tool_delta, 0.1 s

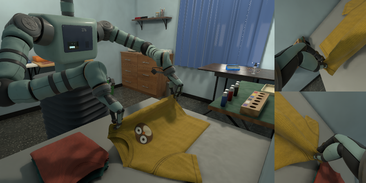R -72 299 475, 0 100 0, 72 0 -69, 0, tips 13 31 105, 18 42 106, 3 42 106. L 197 299 757, 0 100 0, -73 -1 69, 0, tips 13 -29 105, 18 -40 105, 3 -38 103. Base. Camera 398, 0 34 94, 100 0 0

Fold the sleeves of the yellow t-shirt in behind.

R500502497500500499500t506542473i497473483m502485491 L500500498500500500501t505459475i495527483m501510493
